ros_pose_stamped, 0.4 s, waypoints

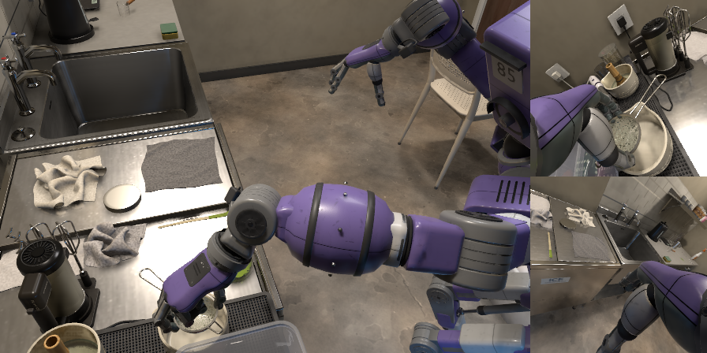R 483 37 263, 0 0 -100, 100 0 0, 96, tips 15 -12 123, 21 106 124, 4 106 125, -13 107 122. L 516 628 164, 0 0 -100, -58 -82 0, 59, tips 15 -9 125, 24 -83 126, 6 -83 125, -10 -43 56. Camera 233 894 787, 37 -65 -67, -87 -50 0
right_pose: {position: {x: 0.4833, y: 0.0365, z: 0.2630}, orientation: {x: -0.707, y: -0.707, z: -0.001, w: 0.000}}
right_gripper: {position: 0.0960}
right_thumb: {thumb_x: 0.0149, thumb_y: -0.0120, thumb_z: 0.1231}
right_index: {index_x: 0.0211, index_y: 0.1056, index_z: 0.1242}
right_middle: {middle_x: 0.0039, middle_y: 0.1063, middle_z: 0.1253}
right_ring: {ring_x: -0.0126, ring_y: 0.1067, ring_z: 0.1216}
left_pose: {position: {x: 0.5164, y: 0.6277, z: 0.1637}, orientation: {x: -0.953, y: 0.303, z: 0.003, w: 0.001}}
left_gripper: {position: 0.0593}
left_thumb: {thumb_x: 0.0152, thumb_y: -0.0085, thumb_z: 0.1246}
left_index: {index_x: 0.0242, index_y: -0.0827, index_z: 0.1256}
left_middle: {middle_x: 0.0062, middle_y: -0.0829, middle_z: 0.1252}
left_ring: {ring_x: -0.0101, ring_y: -0.0435, ring_z: 0.0559}

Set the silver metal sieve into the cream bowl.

left_pose: {position: {x: 0.5165, y: 0.6276, z: 0.1371}, orientation: {x: -0.953, y: 0.303, z: 0.002, w: 0.001}}
left_gripper: {position: 0.0442}
left_thumb: {thumb_x: 0.0151, thumb_y: -0.0205, thumb_z: 0.1236}
left_index: {index_x: 0.0236, index_y: -0.0766, index_z: 0.1254}
left_middle: {middle_x: 0.0062, middle_y: -0.0764, middle_z: 0.1244}
left_ring: {ring_x: -0.0101, ring_y: -0.0435, ring_z: 0.0560}
